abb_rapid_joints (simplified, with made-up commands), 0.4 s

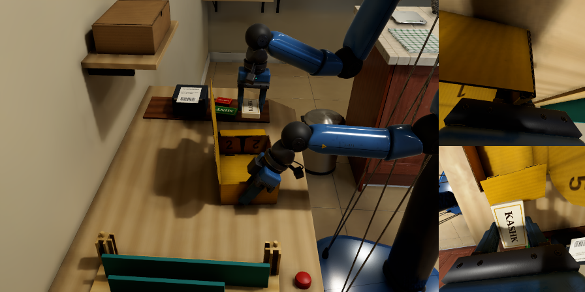R joints -6 13 104 0 -113 106, 510 -173 135, 6 1 -100, 98 -17 6, 55. L joints -12 6 87 -5 -60 7, 586 122 28, 55 -4 -84, 11 99 2, 14. Torso joints 831. Base. Camera 771 907 755, -12 -81 -57, -99 15 0
T_ROB_R: MoveAbsJ [-5.5,13.4,103.6,0.3,-113.5,105.6], v10, fine, tool0;
T_ROB_R: g_MoveTo 55.1;
T_ROB_L: MoveAbsJ [-12.2,6.2,87.0,-4.9,-60.4,6.8], v10, fine, tool0;
T_ROB_L: g_MoveTo 14.0;
Set_torso [830.9];
Set_base [0.0,0.0,0.0];

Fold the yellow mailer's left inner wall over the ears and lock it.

T_ROB_R: MoveAbsJ [7.0,8.1,110.1,-0.4,-113.1,95.0], v300, fine, tool0;
T_ROB_R: g_MoveTo 52.6;
T_ROB_L: MoveAbsJ [-12.3,6.1,85.9,-5.6,-58.8,7.2], v20, fine, tool0;
T_ROB_L: g_MoveTo 11.6;
Set_base [0.0,0.1,0.0];
